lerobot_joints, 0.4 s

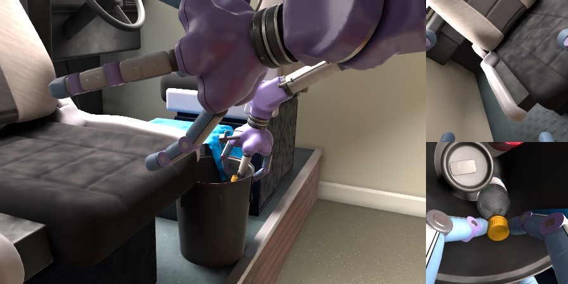R joints 24 4 35 11 -52 100, 607 -335 218, 24 -10 -96, 6 -99 12, 27, tips 0 -29 177, 30 2 179, 0 18 173, -19 1 174. L joints -26 49 112 20 -8 117, 587 388 630, 93 -23 -29, -25 -97 -2, 195, tips 0 110 179, 110 0 179, 0 -110 179, -110 0 179. Camera 340 872 713, 27 -91 -30, -96 -29 1
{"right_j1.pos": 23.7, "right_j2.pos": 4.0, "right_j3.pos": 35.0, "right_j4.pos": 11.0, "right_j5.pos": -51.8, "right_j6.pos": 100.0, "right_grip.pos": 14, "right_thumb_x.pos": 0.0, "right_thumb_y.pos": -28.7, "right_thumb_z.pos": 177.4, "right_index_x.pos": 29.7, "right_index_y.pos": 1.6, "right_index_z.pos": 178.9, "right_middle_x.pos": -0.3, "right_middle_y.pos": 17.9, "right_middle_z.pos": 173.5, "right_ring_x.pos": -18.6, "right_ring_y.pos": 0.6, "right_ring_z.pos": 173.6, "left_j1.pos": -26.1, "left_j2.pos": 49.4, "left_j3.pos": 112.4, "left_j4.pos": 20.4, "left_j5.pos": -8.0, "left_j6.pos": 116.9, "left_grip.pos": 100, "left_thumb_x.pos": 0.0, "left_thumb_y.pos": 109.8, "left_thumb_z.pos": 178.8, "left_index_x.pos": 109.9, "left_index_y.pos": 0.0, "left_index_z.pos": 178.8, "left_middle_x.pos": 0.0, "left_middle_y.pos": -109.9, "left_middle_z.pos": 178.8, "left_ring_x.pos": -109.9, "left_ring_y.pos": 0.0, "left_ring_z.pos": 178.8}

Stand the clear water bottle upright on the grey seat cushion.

{"right_j1.pos": 22.5, "right_j2.pos": 4.2, "right_j3.pos": 39.1, "right_j4.pos": 13.4, "right_j5.pos": -56.1, "right_j6.pos": 100.4, "right_grip.pos": 6, "right_thumb_x.pos": 1.0, "right_thumb_y.pos": -21.8, "right_thumb_z.pos": 174.5, "right_index_x.pos": 16.2, "right_index_y.pos": -4.6, "right_index_z.pos": 172.5, "right_middle_x.pos": -1.0, "right_middle_y.pos": 18.9, "right_middle_z.pos": 174.0, "right_ring_x.pos": -18.8, "right_ring_y.pos": 0.3, "right_ring_z.pos": 173.2, "left_j1.pos": -26.1, "left_j2.pos": 49.4, "left_j3.pos": 112.4, "left_j4.pos": 20.5, "left_j5.pos": -8.0, "left_j6.pos": 116.9, "left_grip.pos": 100, "left_thumb_x.pos": 0.0, "left_thumb_y.pos": 109.8, "left_thumb_z.pos": 178.8, "left_index_x.pos": 109.9, "left_index_y.pos": 0.0, "left_index_z.pos": 178.8, "left_middle_x.pos": 0.0, "left_middle_y.pos": -109.9, "left_middle_z.pos": 178.8, "left_ring_x.pos": -109.9, "left_ring_y.pos": 0.0, "left_ring_z.pos": 178.8}
